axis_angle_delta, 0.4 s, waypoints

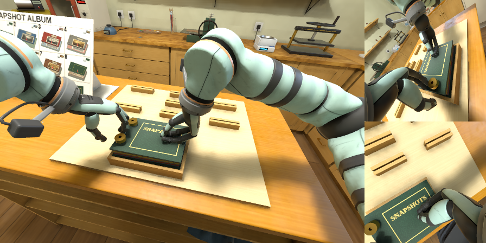R 492 -30 78, 12 78 -62, -9 -61 -79, 0, tips 14 34 104, 20 41 105, 5 37 103. L 511 95 82, 0 0 -100, -52 85 0, 30, tips 11 -18 104, 20 -60 105, 5 -61 105. Base. Head -10 23. Camera 253 -16 337, 74 -16 -66, -17 -98 6

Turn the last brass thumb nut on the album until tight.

right position: 0.0 0.0 -0.2; rotation: 0.99 -0.10 0.11 0.3; thumb: -0.1 0.4 -0.1; index: -0.1 -0.2 -0.1; middle: 0.1 0.4 0.2
left position: -2.6 -1.2 -0.1; rotation: 0.85 0.39 -0.36 0.1; gripper: 3.0; thumb: 0.1 0.0 0.0; index: 0.0 0.0 0.0; middle: 0.0 0.0 0.0
base: 0.0 0.0 0.0
head: 0.1 0.0
